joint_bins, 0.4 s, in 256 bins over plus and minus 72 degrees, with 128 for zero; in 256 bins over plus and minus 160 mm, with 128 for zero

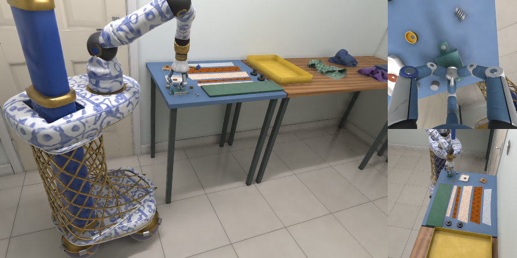R joints 63 53 63 121 -66 52 -145, 437 -90 838, 0 -1 -100, -100 -10 0, 22, tips 0 -20 132, 16 9 133, -17 8 132. Torso joints 529. Base. Camera -520 -862 1404, 69 47 -56, 61 -79 10

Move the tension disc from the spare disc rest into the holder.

128 127 127 128 129 127 132 51 128 124 129 132 130 129 124 130 129 128 128 128 128
